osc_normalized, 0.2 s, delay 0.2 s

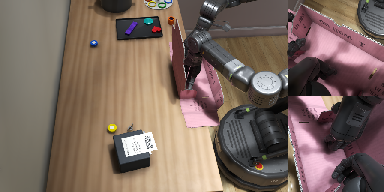R 468 -98 855, -14 -12 -98, 74 65 -19, 34, tips 14 22 125, 21 70 125, 4 70 125, -12 71 122, -28 73 109. L 521 61 845, 26 50 -82, 23 80 56, 91, tips 16 9 124, 20 -95 127, 4 -100 125, -13 -97 122, -28 -97 106. Base. Camera 783 906 1836, -5 -62 -78, -100 7 0

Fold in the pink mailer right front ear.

[-0.061, 0.057, -0.034, 0.031, -0.050, -0.098, 0.38, 0.003, 0.013, -0.004, 0.000, 0.000, 0.000, 0.000, 0.000, 0.000, 0.000, 0.000, 0.000, 0.000, 0.000, 0.000, 0.000, 0.000, 0.000, 0.000, 0.000, 0.000, -0.82, -0.005, -0.034, 0.006, 0.001, 0.009, 0.007, 0.001, 0.012, 0.000, 0.000, 0.000, 0.000, 0.000, 0.000, 0.000, 0.000, 0.000, 0.000]
